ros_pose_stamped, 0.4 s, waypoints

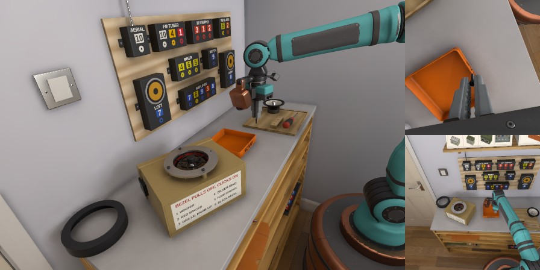R 555 45 965, 0 1 -100, -90 44 1, 7. Camera 377 824 1301, 43 -78 -46, -90 -43 -10
pose: {position: {x: 0.5550, y: 0.0454, z: 0.9650}, orientation: {x: -0.531, y: 0.847, z: 0.004, w: 0.002}}
gripper: {position: 0.0073}

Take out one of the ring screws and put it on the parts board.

pose: {position: {x: 0.5277, y: -0.0728, z: 0.9398}, orientation: {x: -0.103, y: 0.995, z: 0.000, w: -0.001}}
gripper: {position: 0.0000}
